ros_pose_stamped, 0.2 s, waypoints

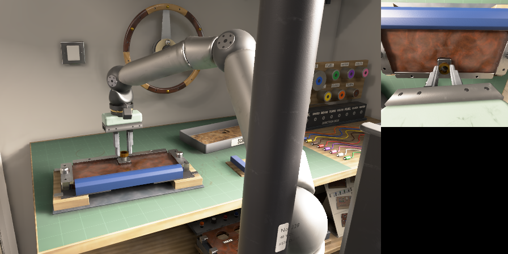R 619 126 938, 0 0 -100, -1 100 0, 27. Base. Camera -287 352 1333, 84 -43 -32, -44 -90 2
pose: {position: {x: 0.6189, y: 0.1261, z: 0.9380}, orientation: {x: -0.007, y: 1.000, z: 0.001, w: 0.001}}
gripper: {position: 0.0267}
base: {forward: 0.0000, left: 0.0000, turn_left: 0.000}

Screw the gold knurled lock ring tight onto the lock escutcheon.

pose: {position: {x: 0.6190, y: 0.1261, z: 0.9371}, orientation: {x: -0.007, y: 1.000, z: 0.001, w: 0.001}}
gripper: {position: 0.0003}
base: {forward: 0.0000, left: -0.0002, turn_left: 0.000}
